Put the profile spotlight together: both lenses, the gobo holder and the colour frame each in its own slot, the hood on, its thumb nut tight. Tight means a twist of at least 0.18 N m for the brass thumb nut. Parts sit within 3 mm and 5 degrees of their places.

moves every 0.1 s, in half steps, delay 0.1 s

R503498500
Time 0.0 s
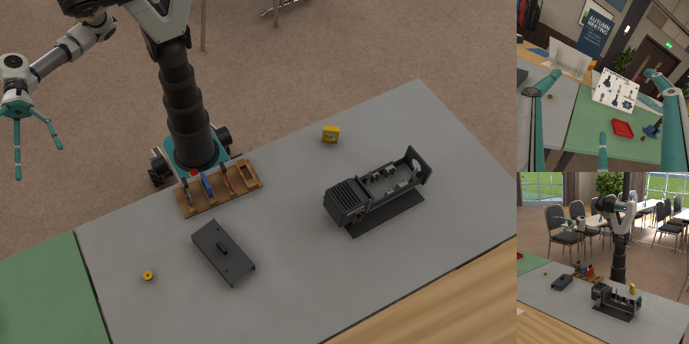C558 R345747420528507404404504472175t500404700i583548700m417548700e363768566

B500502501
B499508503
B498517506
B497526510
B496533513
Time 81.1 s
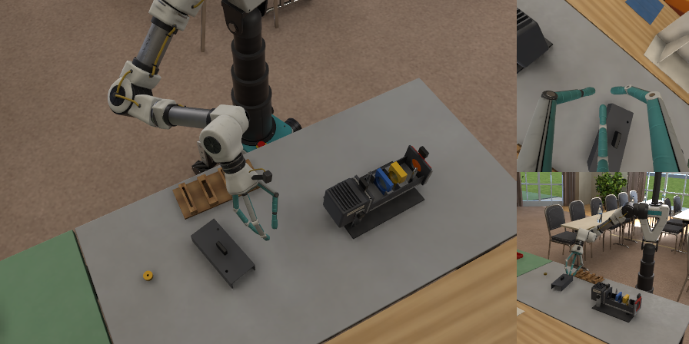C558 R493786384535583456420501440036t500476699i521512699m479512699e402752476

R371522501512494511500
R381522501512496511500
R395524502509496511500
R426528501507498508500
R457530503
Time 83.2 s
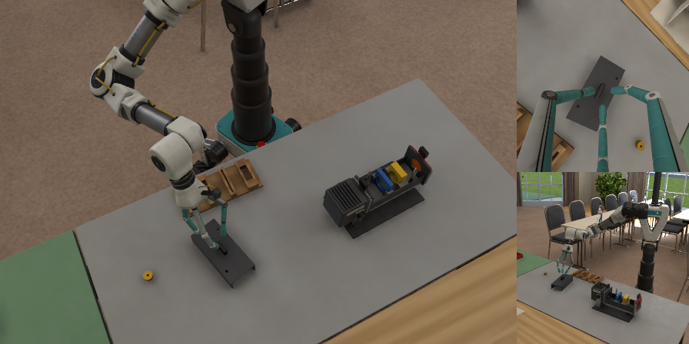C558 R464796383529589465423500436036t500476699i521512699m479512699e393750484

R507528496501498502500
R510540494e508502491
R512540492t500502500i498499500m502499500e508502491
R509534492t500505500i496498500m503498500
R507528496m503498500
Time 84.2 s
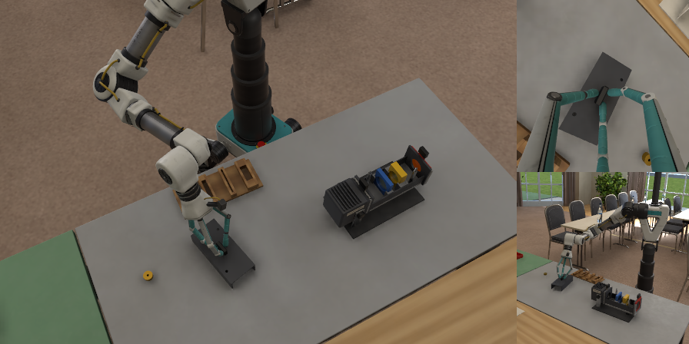C558 R466806381529589466423500436019t500485699i513508699m486508699e395751483

Rt500504500i496497500m503498500
Rt500499500i496497500m503498500
Ri496497500m499500500
Ri496496500
Ri495496500
Ri495496499
Ri494496499
Rt500504499i495496498m504498499
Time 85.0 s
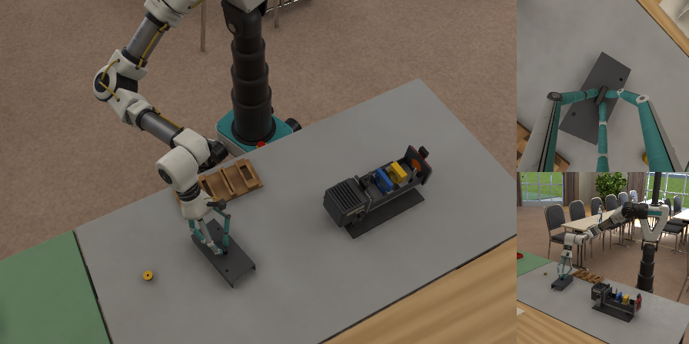C558 R466806381529589465423500436015t500483700i507506700m486508699e395751483

Rt500512496i486490493m513493495
R501488502t500519493i478485488m522487491
R501472502t500521492i477483487m521487490
R501456502t500521492m519488491
R500452503t500521492i481483489
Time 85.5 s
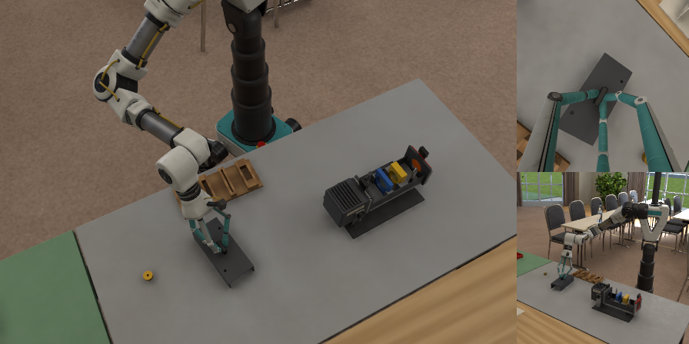C558 R466804381529589466423500436006t500485699i500505698m492504697e395750482

R501460504i482482489
hold
hold
R500492503
hold
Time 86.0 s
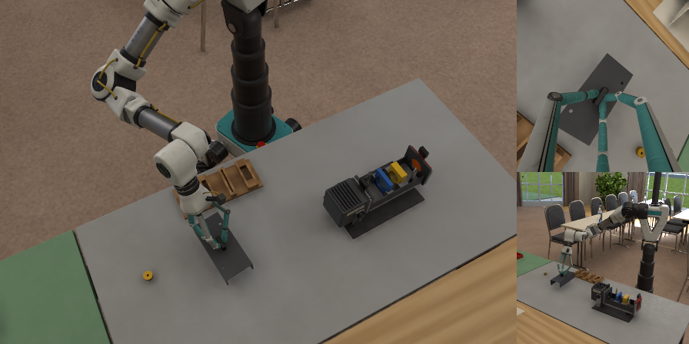C558 R466798381529589466423500436006t500486699i500505698m492504697e394749481

Ri483481489
hold
hold
R500466503
R501434504
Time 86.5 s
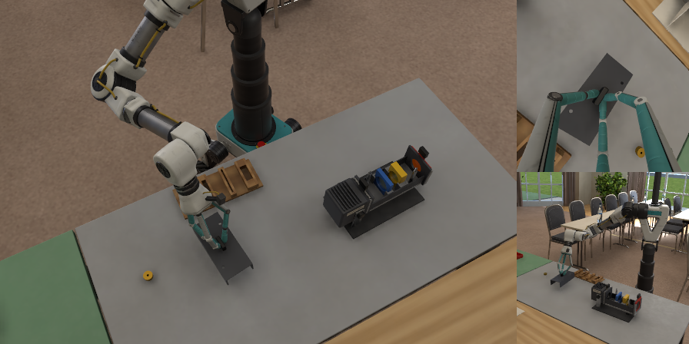C558 R466798381529589466423500436006t500486699i500505698m492504697e394749481

R508398506500498500500i484480489e492466473
R523382511500492500500e494456463
R550388520501482502500e500450452
R577404531501472502500e508450445
R601430539501464502500e514450443
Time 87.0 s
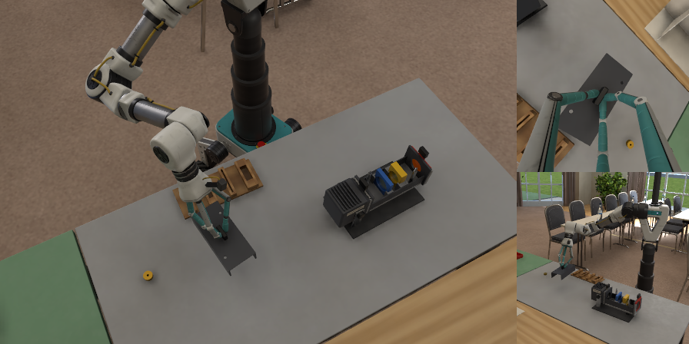C558 R471778383531589467427500431006t500486699i500505698m493504697e394740473

R615450546500460503500i484479489e517444440
R622462548500456503500
R624466548501456502500
R624468548501454502500
R622468548500456500500i485478489
